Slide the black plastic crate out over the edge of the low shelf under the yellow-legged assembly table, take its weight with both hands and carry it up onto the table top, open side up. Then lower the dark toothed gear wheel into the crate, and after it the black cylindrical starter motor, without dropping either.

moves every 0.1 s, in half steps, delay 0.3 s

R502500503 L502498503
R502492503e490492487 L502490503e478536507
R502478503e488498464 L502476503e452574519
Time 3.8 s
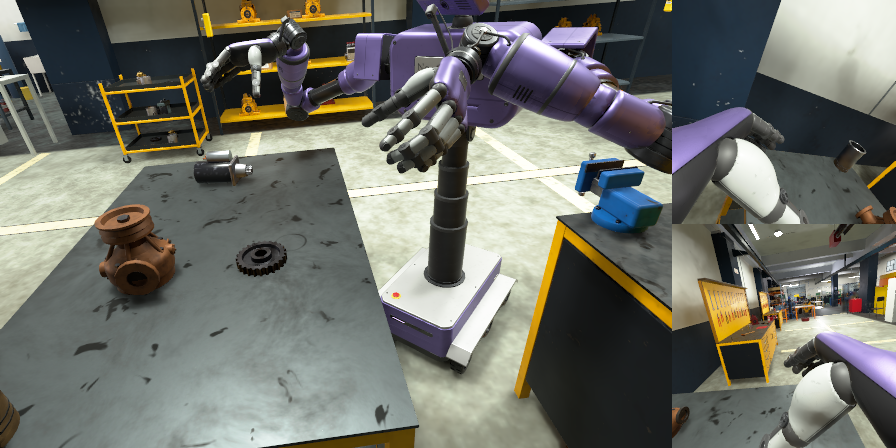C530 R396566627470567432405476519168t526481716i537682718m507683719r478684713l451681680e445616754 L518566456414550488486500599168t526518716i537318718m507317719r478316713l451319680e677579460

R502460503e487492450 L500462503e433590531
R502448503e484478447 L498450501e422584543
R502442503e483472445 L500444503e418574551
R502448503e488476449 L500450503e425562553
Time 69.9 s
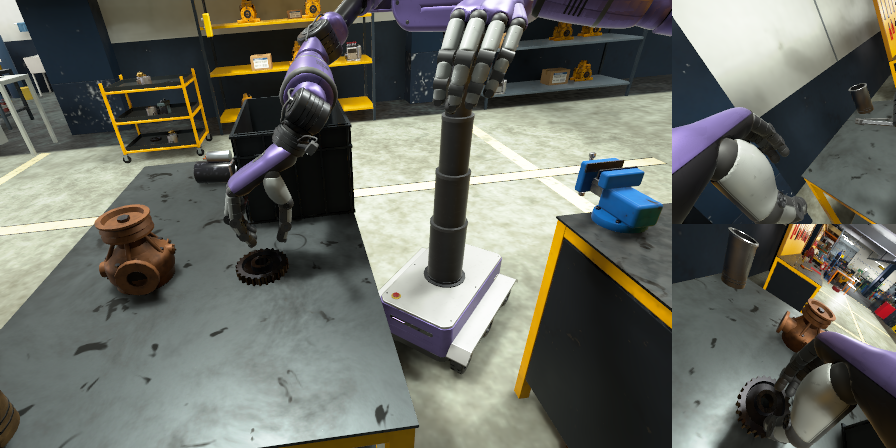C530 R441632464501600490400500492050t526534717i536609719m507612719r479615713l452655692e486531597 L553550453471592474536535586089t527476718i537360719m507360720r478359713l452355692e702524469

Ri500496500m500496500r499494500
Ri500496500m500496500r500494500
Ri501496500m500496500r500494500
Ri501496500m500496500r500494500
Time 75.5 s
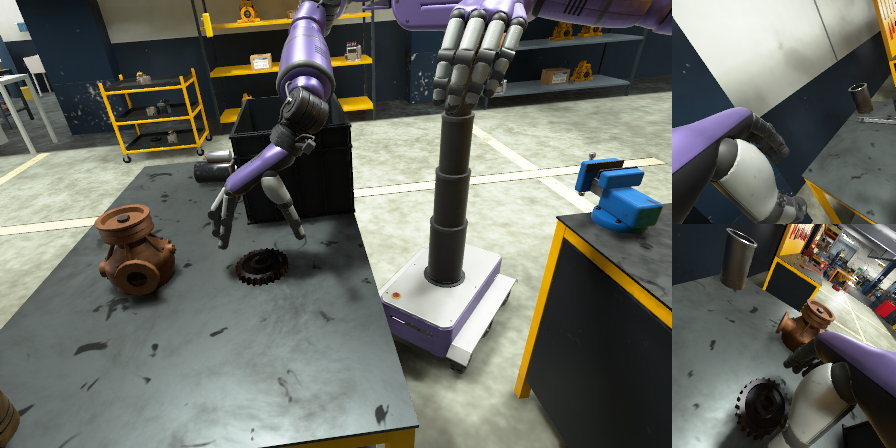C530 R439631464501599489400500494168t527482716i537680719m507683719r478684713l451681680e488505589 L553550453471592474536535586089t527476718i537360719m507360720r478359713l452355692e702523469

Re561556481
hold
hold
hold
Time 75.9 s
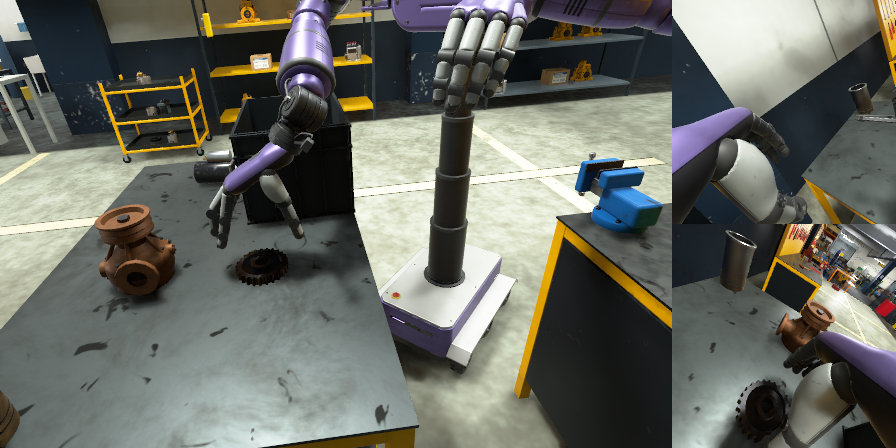C530 R440631464502599490400501493168t527482716i537680719m507683719r478684713l451681680e491502586 L553550453471592474536535586089t527476718i537360719m507360720r478359713l452355692e702524469

hold
hold
hold
R509502508503488500500t500503501i500499500m500496500r500496500l500497501
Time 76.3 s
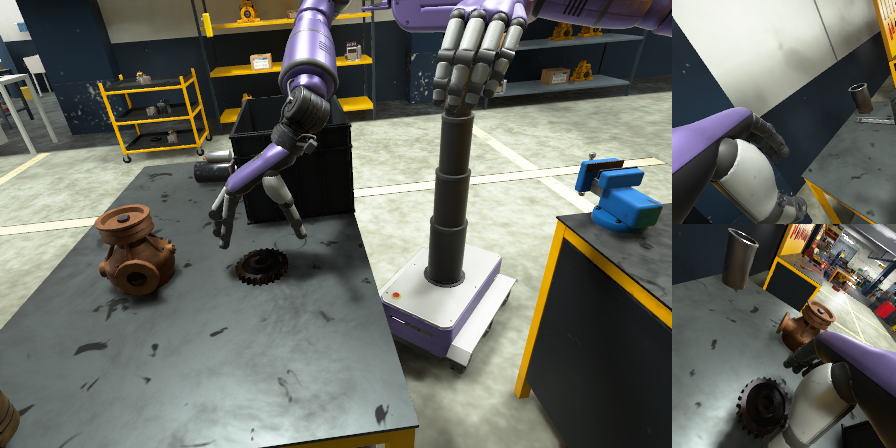C530 R441632464501600490400500493168t527482716i537680719m507683719r478684713l451681680e493501585 L553550453471592474536535586089t527476718i537360719m507360720r478359713l452355692e702524469

R505508504504478502500e512570509
R499508498502472503500e501572514
R494510499501470502500l500498502e497568515
R494510499500468500500l501497502e494564512
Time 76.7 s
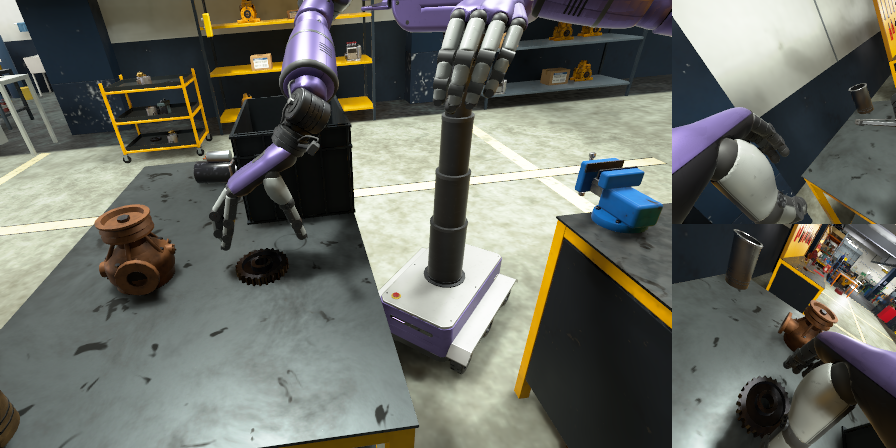C530 R441632463501600492401499485167t527484717i537674721m507680719r478681713l451678681e490502587 L553550453471592474536535586089t527476718i537360719m507360720r478359713l452355692e702524469

R499510498502470499500l501498501e501568514
R499510498499472498500l500502499e501572512
R497510500499474498500e507572512
R496510501497478500500l499502499e515572509
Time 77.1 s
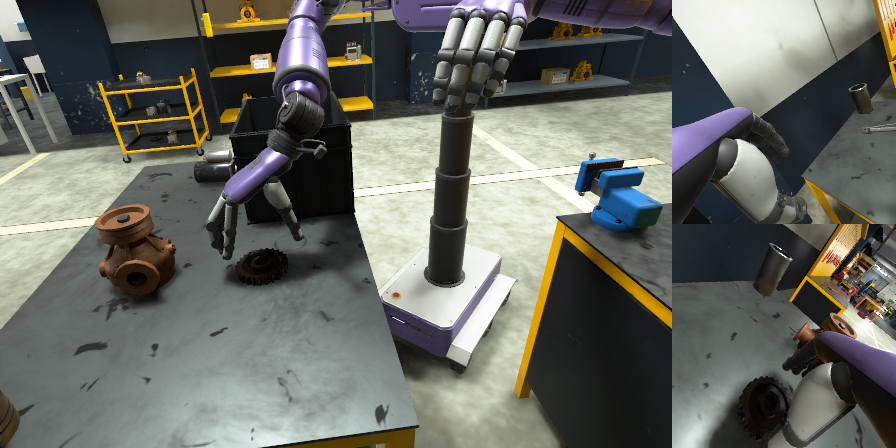C530 R440636462501600497409500459165t527484717i537673721m507679719r478680713l452675683e484505591 L553550453471592474536535586089t527476718i537360719m507360720r478359713l452355692e702524469

R498514504497480500500t500502500i500504498m500498500r500498500e519576505
R501520504497484500500t500505501i500506498l500499501e533580500
R502526506497488500500t500504500i500506498m500497500l500501500e546586495
R505532509i500505497r500497500l500500501e558586491
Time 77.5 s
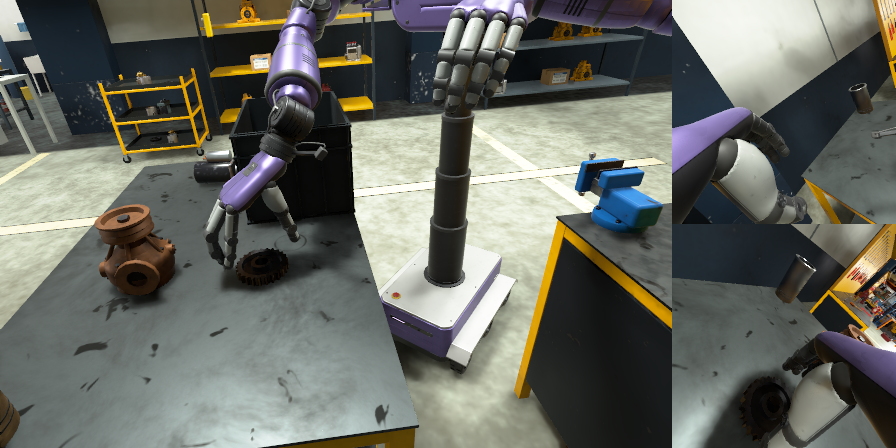C530 R439639460501600499416500446164t527485717i536672721m507679719r478680713l451678682e479511595 L553550453471592474536535586089t527476718i537360719m507360720r478359713l452355692e702524469

R505532514497500500500t499502500i500504498m500496500r500496500l500498501e572582485
R505526514r500496500l500496502e578574480
R505520516t500503501m500498501e571562481
R507508515t500501500i500497500
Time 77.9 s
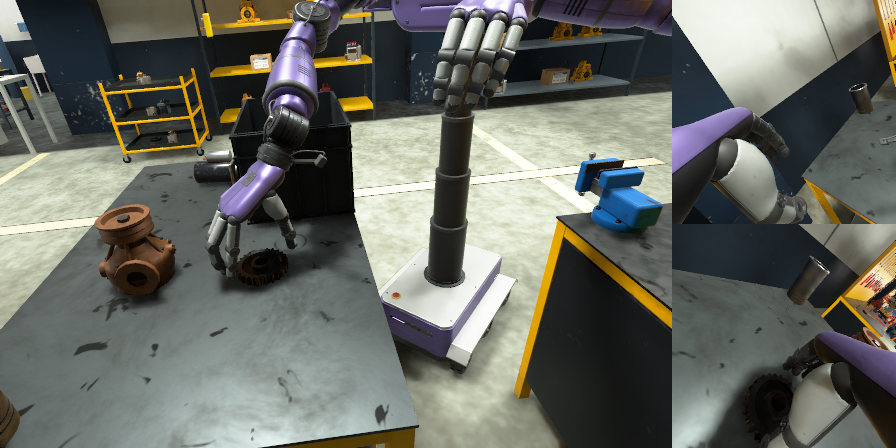C530 R439647460503600500419502441159t526490718i536675719m507674719r478675713l451676682e482521596 L553550453471592474536535586089t527476718i537360719m507360720r478359713l452355692e702524469

hold
hold
Rt500499500
R510490513t500501500m500501500r500498500l500501499
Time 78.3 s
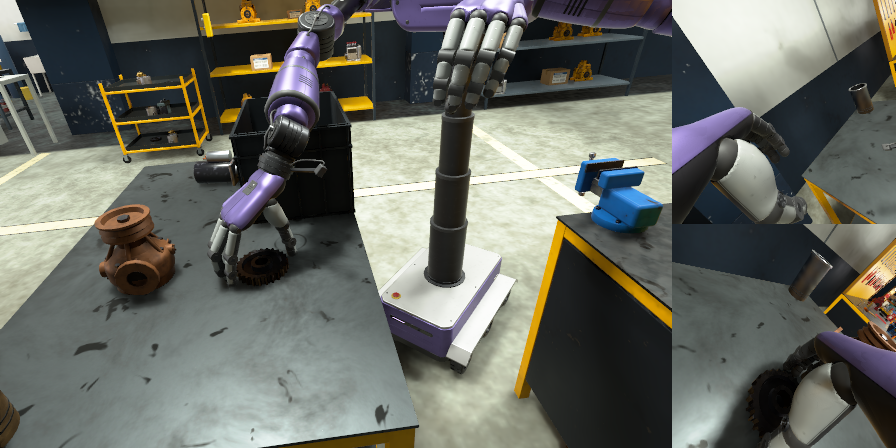C530 R438650460502600499419501441155t526492718i536673719m507673719r478674713l451674684e483525596 L553550453471592474536535586089t527476718i537360719m507360720r478359713l452355692e702524469

R511490511498500501500t500505501i500498501m500499500l500498501
R514488512t500511502i500495501m500498500
R514488512498498501500t500517502i500491501m500496500
R516488511t500514502m500496500
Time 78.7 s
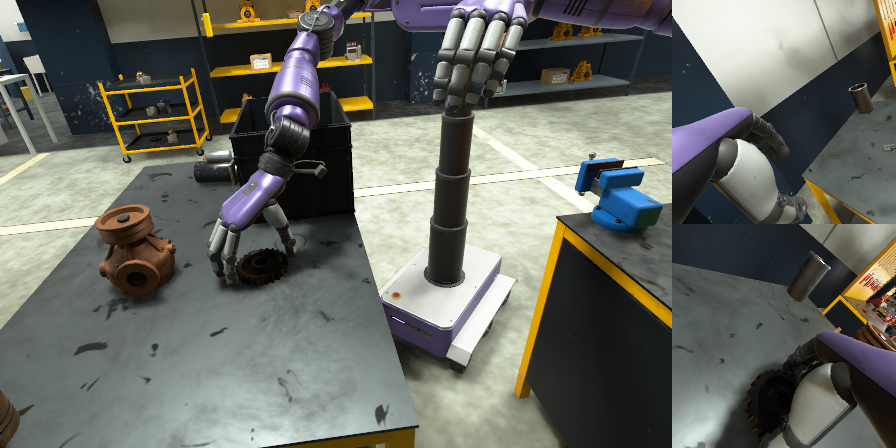C530 R438650460501600498419500442153t526493718i536672720m507673720r478673713l451674683e483525597 L553550453471592474536535586089t527476718i537360719m507360720r478359713l452355692e702524469

Rt500493499i501504499m500501500
Rt500492498i501502499m500497500r500497500l500502499
Ri500499499m500496500r500496500l500501500
Rt500496499i500497500r500496500
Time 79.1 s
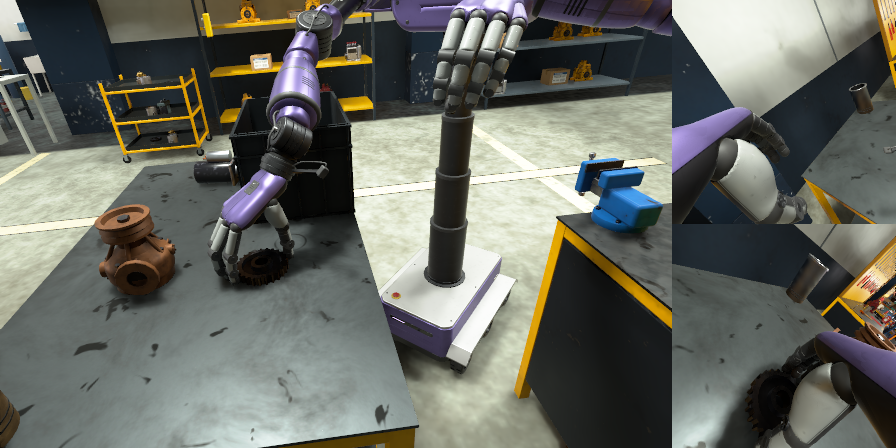C530 R438650460500600497419498441144t526498719i537668720m507670720r478672713l451672684e482525597 L553550453471592474536535586089t527476718i537360719m507360720r478359713l452355692e702524469

Ri500496500m500495500r500496500
Ri500496500m500495500r500496500l500495502
Rm500495500r500496500l500495502
Ri500496500m500495500r500496500l500494502
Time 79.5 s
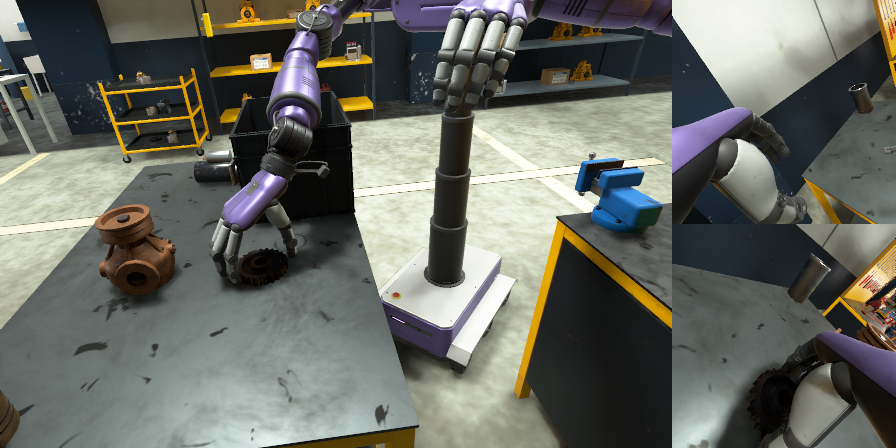C530 R439650460501600498419499441146t526491718i537663720m507663719r479667713l451671685e482525597 L553550453471592474536535586089t527476718i537360719m507360720r478359713l452355692e702524469

Ri500496500m500495500r500496500l500494502
Rt500501500i500501500m499500500r500495500l499495502 L502498503
Rt500507501i500498500m500499499r499493500l499502500
Rt500517503i500493501m500497500
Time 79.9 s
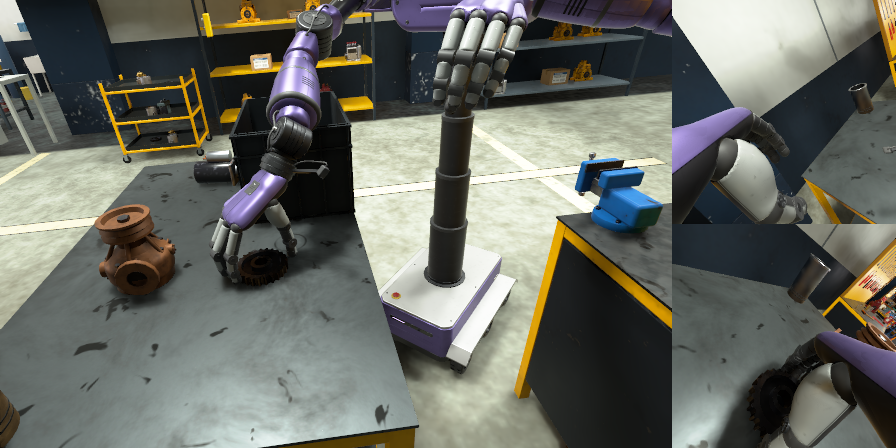C530 R438650460501600498419499441142t526491718i537660719m507659720r479662713l453657691e482525597 L553550453471592474536535586089t527476718i537360719m507360720r478359713l452355692e702524469

Rt501525503i499487501m500493500r500497500
Rt501522502i499487501m500493500
Rt501519501i499487501m500493500r500499500l500501500
Rm500492499
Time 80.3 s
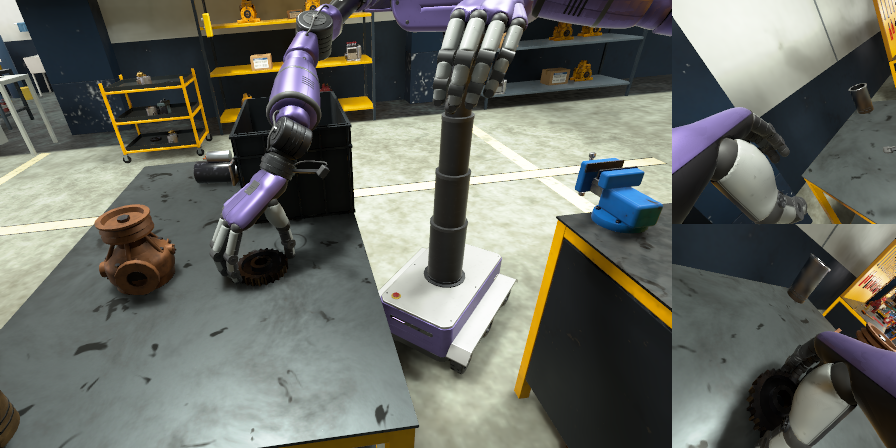C530 R438650460501600498419499441129t526503720i537659720m507659719r478656713l452658691e482525597 L553550453471592474536535586089t527476718i537360719m507360720r478359713l452355692e702524469

R509488511i500486500
R509486511r500499500e552536483
R511484511l500499500e549538485
R511482511e551532484
R510478510e551524481
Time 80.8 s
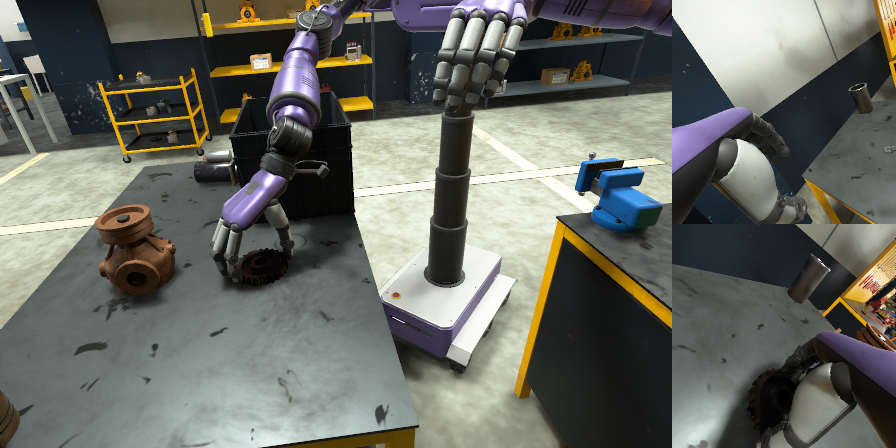C530 R438650460501600498419499441128t526504720i537658720m507658719r478655713l452658690e482526597 L553550453471592474536535586089t527476718i537360719m507360720r478359713l452355692e702524469

R509474508e548522481
R508472507e548518481
R505472509t500519500r500499500e549518478
R505474509
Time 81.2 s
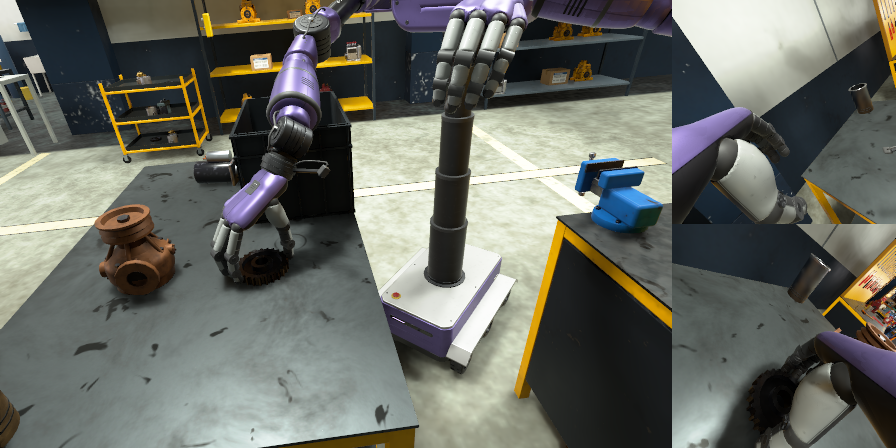C530 R439649460500600497419499441127t527504720i538658719m506658719r478655713l452657690e480527599 L553550453471592474536535586089t527476718i537360719m507360720r478359713l452355692e702524469

R505476509i498487500m501491499l500499501
R503478508t499519500i498486500m501490499r500498500
hold
Rt498521500m501490499r500498500l500498500
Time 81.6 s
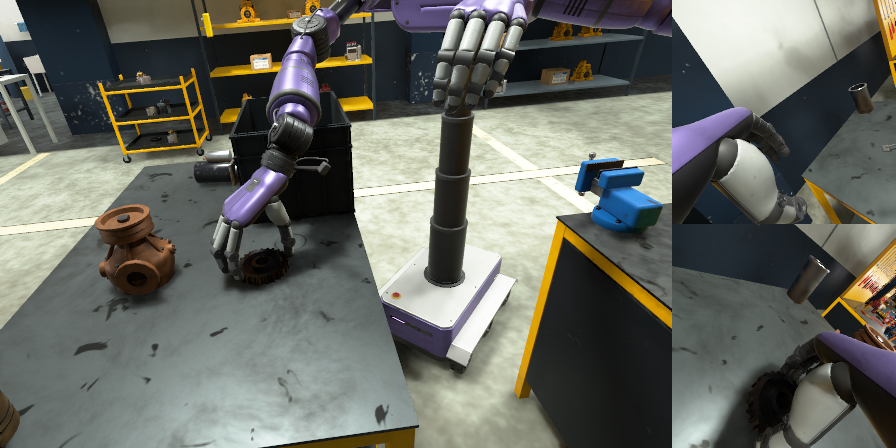C530 R439648460501600498419499441127t527505719i538657720m506658719r478654713l452657690e479528600 L553550453471592474536535586089t527476718i537360719m507360720r478359713l452355692e702524469

hold
Rt499516501i499490501m501493500
R509486511t500505500i500497500m500498500l500501500
R510492513t501499500i500501500m500501500r500501500l500502500
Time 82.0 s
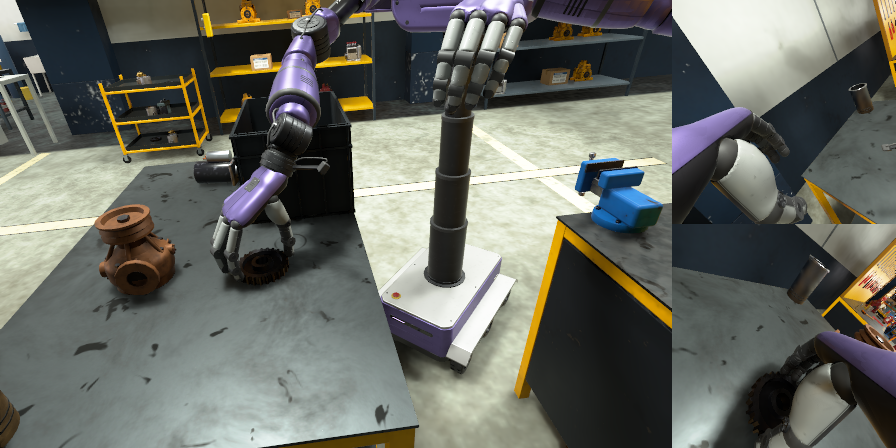C530 R439648460501600498419499441126t527504719i538656719m506657719r478652713l452654691e480528600 L552550453471592474536535586089t527476718i537360719m507360720r478359713l452355692e702524469

R511498514t501498500i500502500m500502500r500503500l500503500
R511502514t500496501i500503500m500503500r500505500l500504499
R511504514t500496501i500503500m500503500r500505500l500504499
R510504513t499495500i499510500m501509500r500513500l500511495
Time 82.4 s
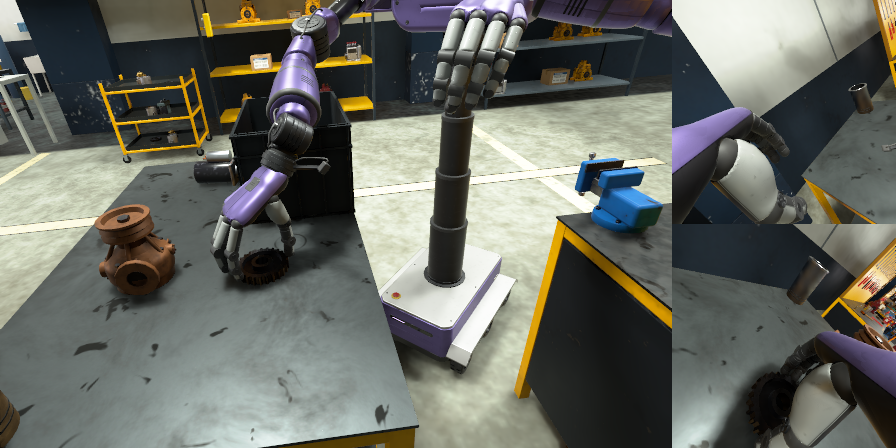C530 R439648460500600497419499441130t528502719i538658720m506660719r478653713l452657691e479528600 L553550453471592474536535586089t527476718i537360719m507360720r478359713l452355692e702524469

Rt499497499i499510500m501509500r500513500l500510496
R512494509i499507500m501505500l499509496
Ri499500500
Rt500500499i500498500m500498500
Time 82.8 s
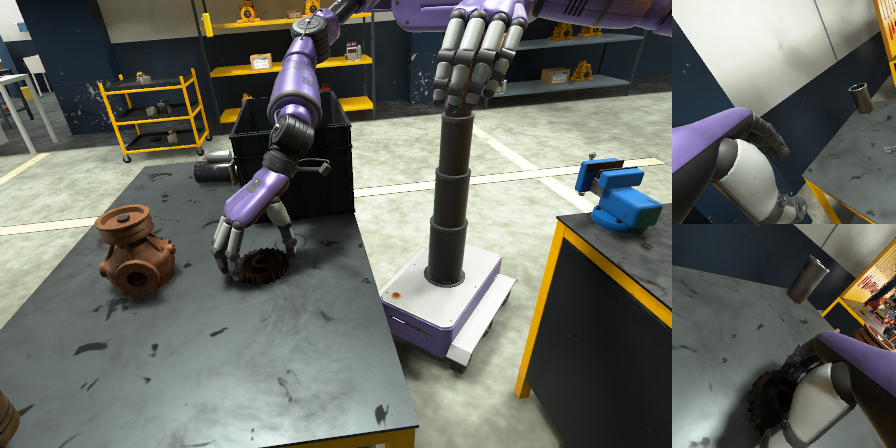C530 R439649461500600497419499441143t527497719i537666720m507667719r478663713l453662689e480529600 L553550453471592474536535586089t527476718i537360719m507360720r478359713l452355692e702524469

Rt500500499i500498500
Rl499505498
R509492508t500499500e558508468
Re559500465
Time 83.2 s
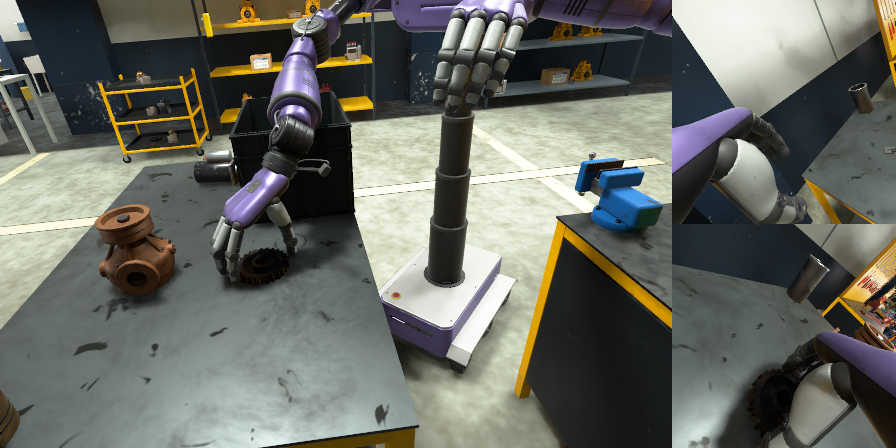C530 R439650461500600497419499441145t527497718i537668720m507668719r478669713l452665688e479529600 L553550453471592474536535586089t527476718i537360719m507360720r478359713l452355692e702524469

R504486505498500501500
R509486505e560508467
R515490509e562506465
Re563512467
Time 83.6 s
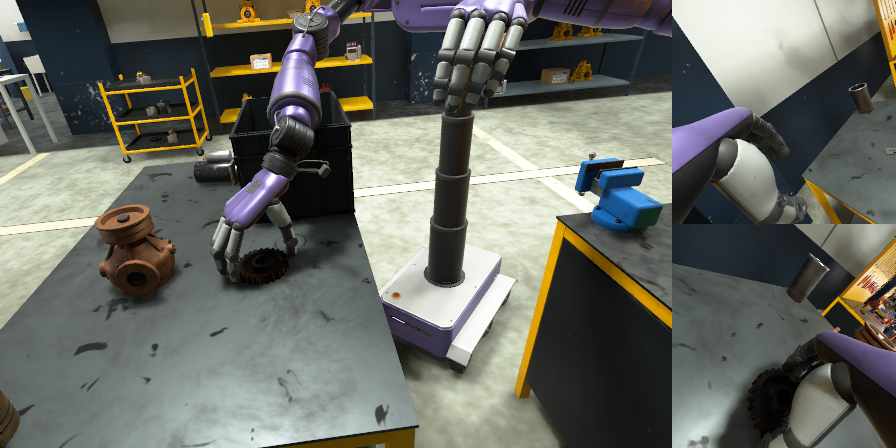C530 R438650461500600497419498441146t526496718i537668720m507668719r478669713l451670686e479525599 L553550453471592474536535586089t527476718i537360719m507360720r478359713l452355692e702524469

Re562520470
Re564526471
Re560528474
R508486507e559530475
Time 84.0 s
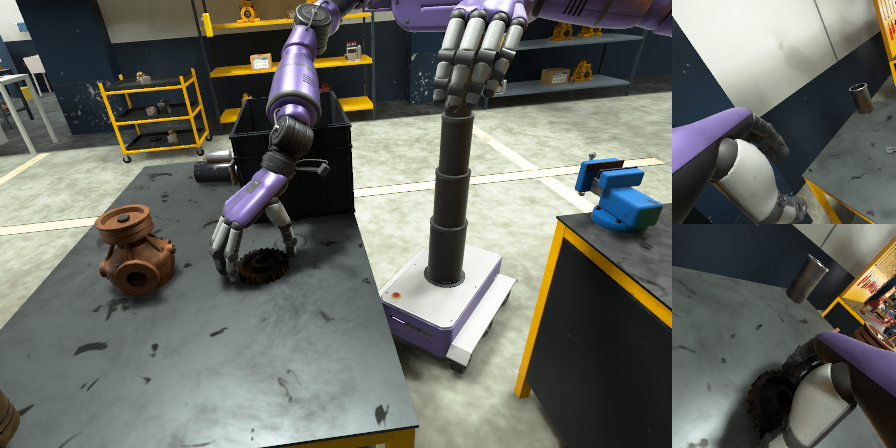C530 R439650461501600497419499441146t526496718i537668720m507668719r478669713l451670686e481519596 L553550453471592474536535586089t527476718i537360719m507360720r478359713l452355692e702524469

Re559534478
hold
hold
hold
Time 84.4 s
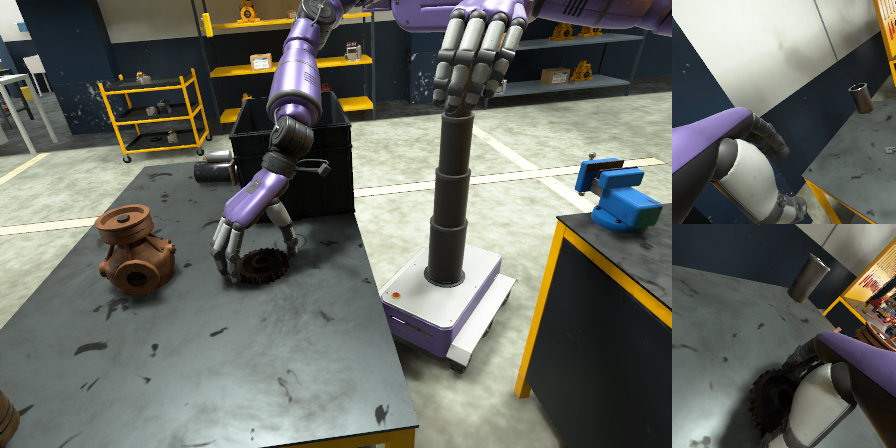C530 R439650461501600497419499441146t526496718i537668720m507668719r478669713l451670686e483515593 L553550453471592474536535586089t527476718i537360719m507360720r478359713l452355692e702524469

hold
hold
hold
Rt500502500i500498500m500498500r500498500l500498501
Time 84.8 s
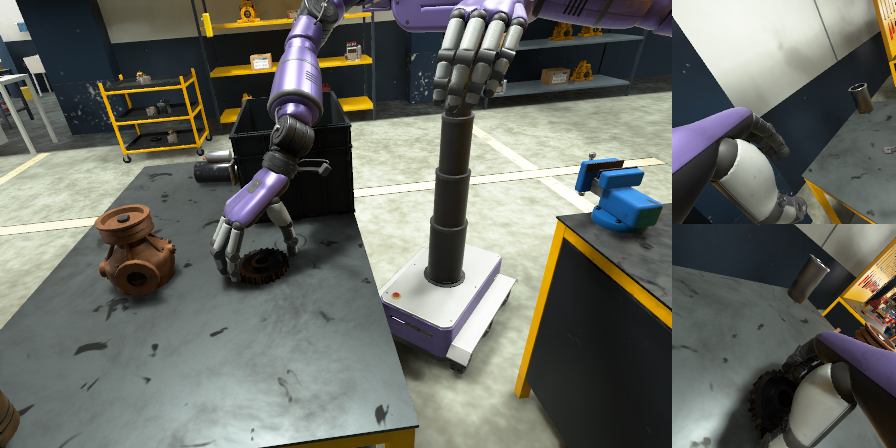C530 R439650461501600497419499441146t526496718i537668720m507668719r478669713l451670686e484514593 L553550453471592474536535586089t527476718i537360719m507360720r478359713l452355692e702524469

Rt500504500i500496500m500495500r500495500l500496502
Rt500504500i500496500
Rt500504500i500496500m500495500r500495500l500496502
Rt500504500i500496500m500495500r500495500
Rt500504500i500496500m500495500r500495500l501496501
Rt500504500i500495500m500501500r500495500l500495502
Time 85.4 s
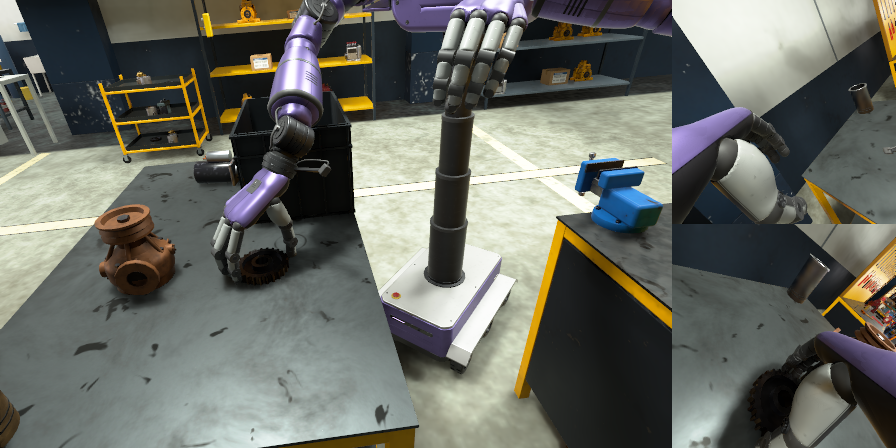C530 R439650461501600497419499441137t527500718i537664720m507663719r478664713l451666688e484515593 L553550453471592474536535586089t527476718i537360719m507360720r478359713l452355692e702524469

Rt500503500i500501500m500501500r500495500l500494502
Ri500499500m500499500r500497500l499502499
Rt500516501i500491501m500494500
Rt501529500i499482501m500490500
